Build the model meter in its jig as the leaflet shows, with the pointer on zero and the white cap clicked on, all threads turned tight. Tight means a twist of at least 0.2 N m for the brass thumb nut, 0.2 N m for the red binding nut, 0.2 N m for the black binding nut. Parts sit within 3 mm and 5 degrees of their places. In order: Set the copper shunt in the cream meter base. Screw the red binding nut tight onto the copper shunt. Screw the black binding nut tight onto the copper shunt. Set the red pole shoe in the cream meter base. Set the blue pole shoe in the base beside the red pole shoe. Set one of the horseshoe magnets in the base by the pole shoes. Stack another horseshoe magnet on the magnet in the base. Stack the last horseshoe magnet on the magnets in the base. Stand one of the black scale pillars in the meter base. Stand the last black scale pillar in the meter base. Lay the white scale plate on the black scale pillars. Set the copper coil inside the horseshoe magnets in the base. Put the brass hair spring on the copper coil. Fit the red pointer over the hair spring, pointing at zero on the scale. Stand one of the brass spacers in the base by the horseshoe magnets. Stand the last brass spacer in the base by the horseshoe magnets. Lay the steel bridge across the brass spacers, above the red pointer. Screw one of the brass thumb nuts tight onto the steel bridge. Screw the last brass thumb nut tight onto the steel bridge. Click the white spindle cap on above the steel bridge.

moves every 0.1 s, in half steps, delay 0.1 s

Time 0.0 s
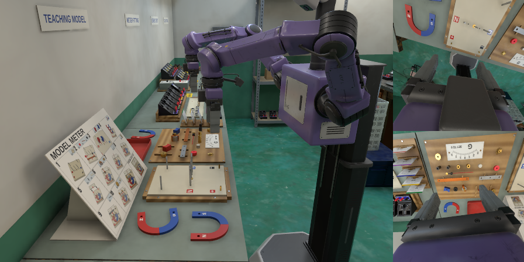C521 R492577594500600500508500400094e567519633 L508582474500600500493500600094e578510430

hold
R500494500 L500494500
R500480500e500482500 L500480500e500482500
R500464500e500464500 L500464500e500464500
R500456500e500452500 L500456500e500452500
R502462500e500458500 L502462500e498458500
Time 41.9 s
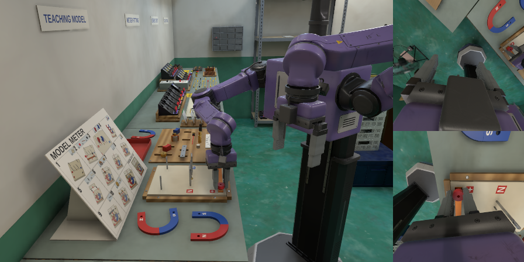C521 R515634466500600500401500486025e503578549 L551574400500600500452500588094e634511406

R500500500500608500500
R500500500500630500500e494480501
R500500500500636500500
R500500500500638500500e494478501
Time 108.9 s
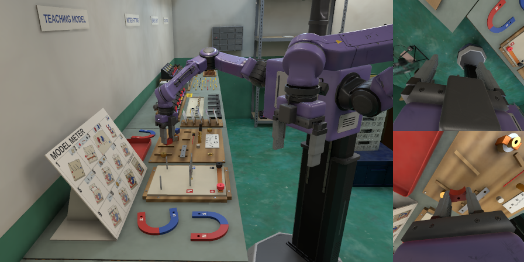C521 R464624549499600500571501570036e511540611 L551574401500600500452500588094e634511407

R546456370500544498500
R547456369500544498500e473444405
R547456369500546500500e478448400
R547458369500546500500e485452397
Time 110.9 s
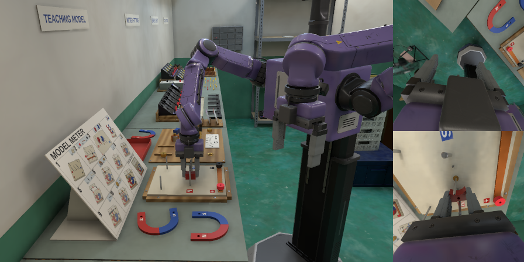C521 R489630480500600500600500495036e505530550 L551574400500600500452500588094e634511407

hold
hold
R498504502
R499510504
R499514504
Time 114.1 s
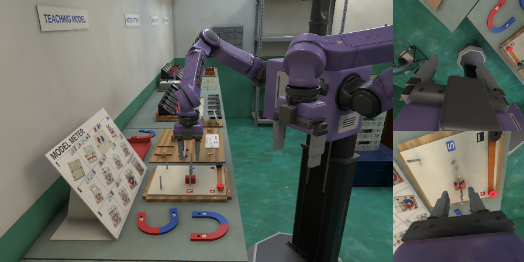C521 R488612487499600500599501487046e508519560 L551574400500600500452500588094e634511407

R481498631500554498500e511470604
R480510638502556500500e515478603
R480514638502558500500e519486602
R482516635502556500500e524490597
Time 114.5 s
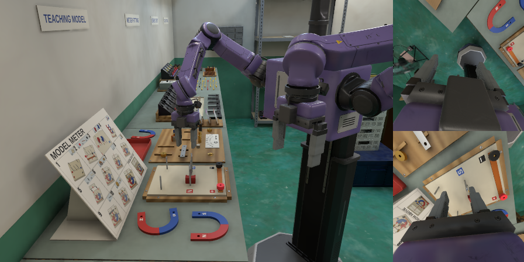C521 R484612509500600499590500457050e510515578 L551574401500600500452500588094e634511406

R482518635502556500500e526494597
R482520635502556500500
R480522638502556498500
R480522638502556498500
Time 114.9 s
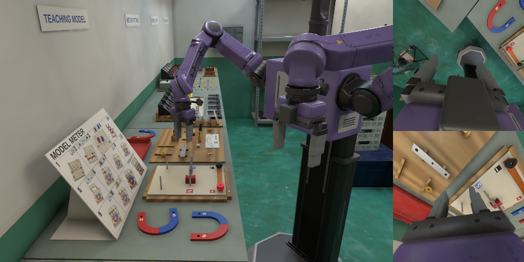C521 R481615532500600500572500430050e515514594 L551574400500600500452500588094e634511406

R480522638502556500500e540508584
R482522637502558500500
R482522637502558500500
R482522637502556500500
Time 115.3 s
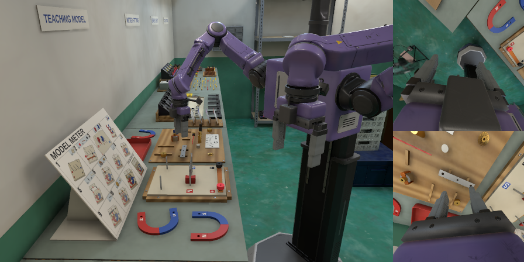C521 R478618554500600499545499411050e522515608 L551574400500600500452500588094e634511406

R480522638502556500500e540486531
R480522638502556500500e533470502
R478522638502556500500e523460480
R478520638502556500500e513462469
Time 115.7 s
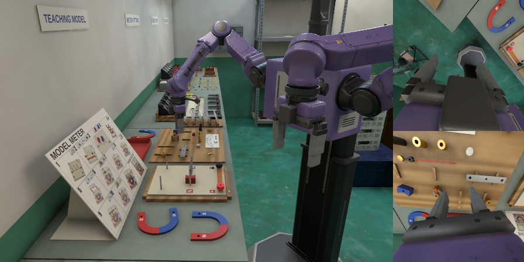C521 R474622577501600499514499401050e528512611 L551574401500600500452500588094e634511406

R478518638502556502500e500472467
R480518638502556502500e493484471
R480518634502554502500e483494475
R482520625502552500500e476506478
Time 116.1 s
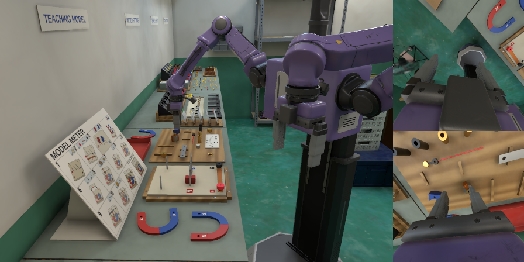C521 R471625600500600499482500402050e527509606 L551574400500600500452500588094e634511406

R484522601500542500500e472512481
R490526571500528500500e471518485
R495520538502514502500e480512489
R499512516502506502500e489506494
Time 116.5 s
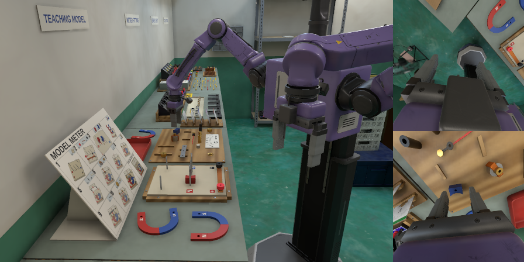C521 R469629614500600499463500407050e523511604 L551574401500600500452500588094e634511406

hold
R500500500
R500500498
hold
hold
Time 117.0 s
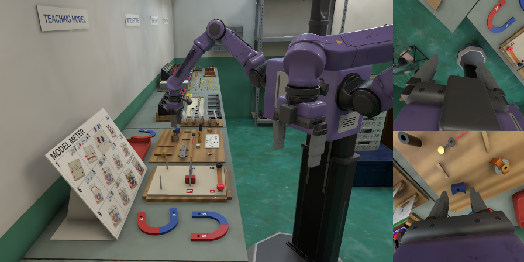C521 R468630614500600500462500408050e522511603 L551574400500600500452500588094e634511406

hold
R500514500
R500528500
R500542500
R500542500
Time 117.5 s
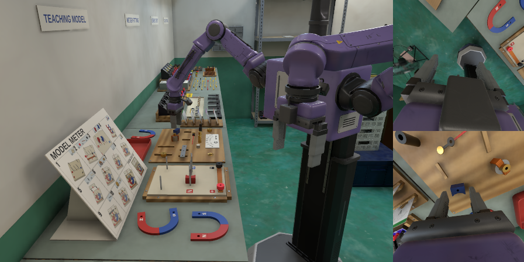C521 R468632614500600500462500408050e521513604 L551574400500600500452500588094e634511406

R500534502
R500520500
hold
hold
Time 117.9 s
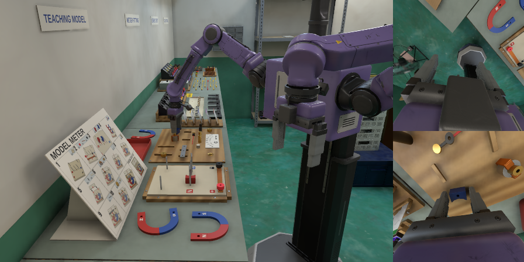C521 R468638615500600500462500408050e519516604 L551574401500600500452500588094e634511406

hold
R500500500500500500460
R500500500500500500460
R500500500500500500462
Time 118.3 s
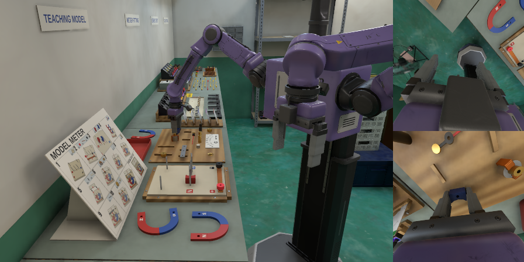C521 R468638614500600500462500408035e519516604 L551574400500600500452500588094e634511406

hold
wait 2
R502478500
R503456493500498500500
R506432466500484500500
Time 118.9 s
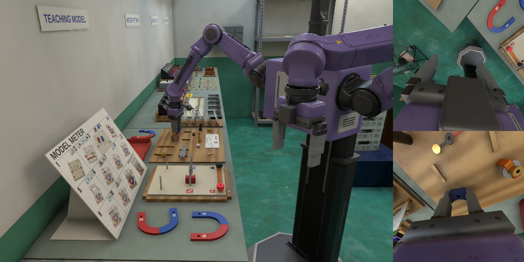C521 R468635614500600500462500408036e520514604 L551574401500600500452500588094e634511406

R512422433500470500500
R518432399500454500500
R520448376500444498500e528454462
R522466366500438498500e520466462
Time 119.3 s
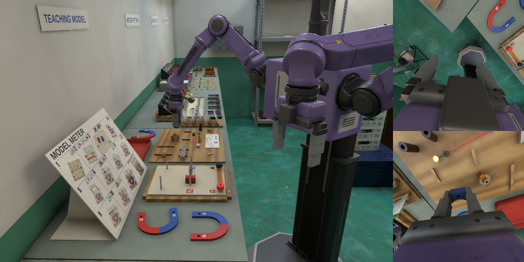C521 R471624600500600500483500401036e525505598 L551574400500600500452500588094e634511407

R524474362500436498500e514472463
R524478362500436500500
R523478360498436500500
R525478359498436500500
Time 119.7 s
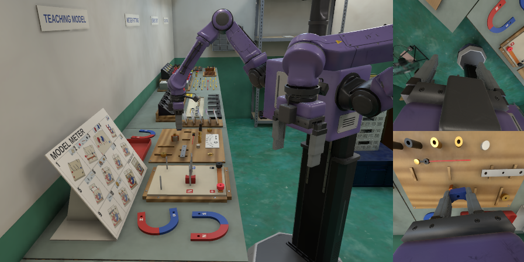C521 R475620577500600501521501402036e527500590 L551574401500600500452500588094e634511407

R525478359498436500500
R525478359500436500500
R523478360500436500500
R523480360500436498500e487504460
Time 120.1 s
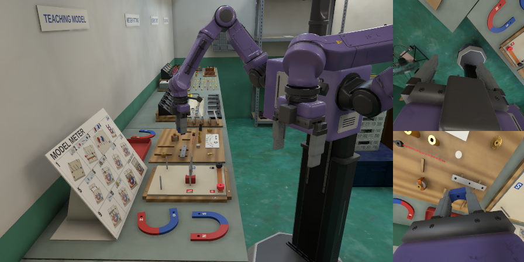C521 R479616553500600501555501417036e527498582 L551574401500600500452500588094e634511407

R523478360498436498500e483508460
R523478360498436498500e480510459
R523478360498436500500e479510451
R523478358498436500500
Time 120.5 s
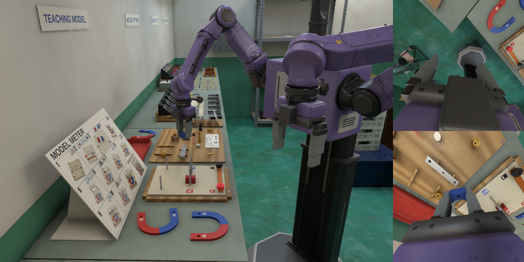C521 R483613530500600501582500443036e524499574 L551574401500600500452500588094e634511407

R523478358498436500500
R523478358498436500500
R522484362498438500500
R519510383498448498500
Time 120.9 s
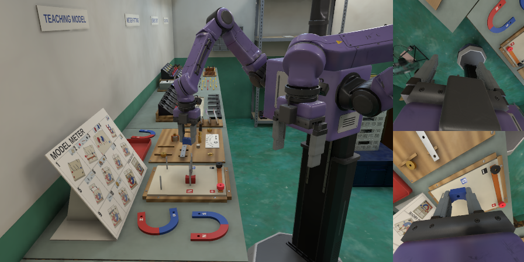C521 R487610506500600501597501477036e521503563 L551574400500600500452500588094e634511406

R516542410498460498500
R508576446498476500500
R501594473498488500500
R499594492
